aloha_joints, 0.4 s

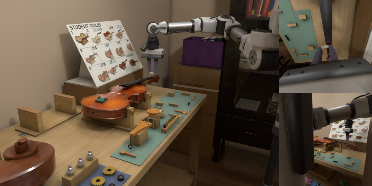R joints 65 105 -94 91 -74 87 116, 759 -176 130, -1 0 -100, 100 -1 -1, 23. Torso joints 629. Base. Camera 342 1081 464, 34 -88 -33, -93 -36 0
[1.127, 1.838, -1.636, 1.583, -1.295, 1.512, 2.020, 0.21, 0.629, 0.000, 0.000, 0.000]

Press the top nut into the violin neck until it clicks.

[1.102, 1.828, -1.668, 1.538, -1.311, 1.490, 2.114, 0.01, 0.629, 0.000, 0.000, 0.000]
